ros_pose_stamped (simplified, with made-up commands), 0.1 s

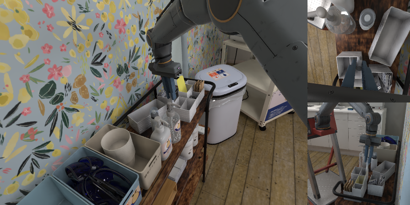R 790 -132 862, -3 -9 -100, 94 34 -6, 16. Camera 226 210 1297, 75 -33 -57, -49 -86 -14
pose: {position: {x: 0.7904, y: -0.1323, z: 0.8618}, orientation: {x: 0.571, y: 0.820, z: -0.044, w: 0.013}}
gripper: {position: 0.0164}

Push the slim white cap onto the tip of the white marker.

pose: {position: {x: 0.7903, y: -0.1326, z: 0.8611}, orientation: {x: 0.571, y: 0.820, z: -0.044, w: 0.011}}
gripper: {position: 0.0364}
